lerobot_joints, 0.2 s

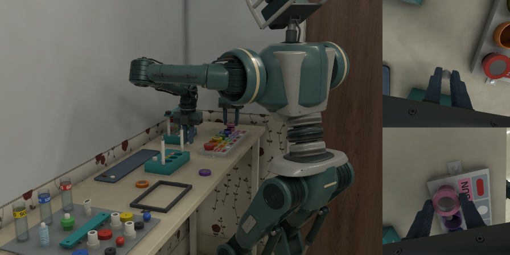R joints 95 29 -115 85 -83 68 111, 510 -151 57, 0 0 -100, -84 -54 0, 43. L joints 94 44 -113 114 -96 70 13, 400 169 56, 1 0 -100, -84 -54 0, 15. Torso joints 381. Base. Camera -983 1131 557, 79 -56 -26, -58 -81 -1
{"right_j1.pos": 95.3, "right_j2.pos": 29.4, "right_j3.pos": -114.8, "right_j4.pos": 85.4, "right_j5.pos": -83.1, "right_j6.pos": 68.3, "right_j7.pos": 111.3, "right_grip.pos": 39, "left_j1.pos": 94.1, "left_j2.pos": 43.6, "left_j3.pos": -112.8, "left_j4.pos": 113.9, "left_j5.pos": -95.8, "left_j6.pos": 70.4, "left_j7.pos": 13.2, "left_grip.pos": 14, "t1.pos": 381.1, "forward.pos": 0.0, "left.pos": 0.0, "turn_left.pos": 0.0}

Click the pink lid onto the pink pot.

{"right_j1.pos": 94.1, "right_j2.pos": 29.0, "right_j3.pos": -115.2, "right_j4.pos": 84.8, "right_j5.pos": -83.9, "right_j6.pos": 67.2, "right_j7.pos": 111.4, "right_grip.pos": 30, "left_j1.pos": 95.2, "left_j2.pos": 35.5, "left_j3.pos": -110.5, "left_j4.pos": 114.3, "left_j5.pos": -93.6, "left_j6.pos": 72.4, "left_j7.pos": 21.0, "left_grip.pos": 11, "t1.pos": 382.8, "forward.pos": 0.0, "left.pos": 0.1, "turn_left.pos": 0.0}
